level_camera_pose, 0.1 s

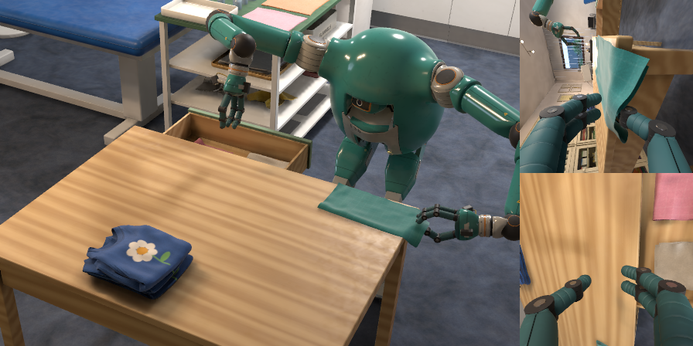R -70 1077 1914, -19 91 -37, 41 41 81, 40, tips 0 -29 146, 12 28 147, -12 27 147. L 469 1185 1576, -95 17 26, 15 99 -7, 12, tips 0 14 144, 12 -14 146, -12 -15 146. Base. Camera 1978, 1 55 84, 100 -2 0
R482769729481591463541541581040t500500500i500500500m500500500 L617796644405517526515599493012t500500500i500500500m500500500 B500500500

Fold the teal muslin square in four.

Rt500501500 L618796644405517526515599493006t500498501i500504501m500503501
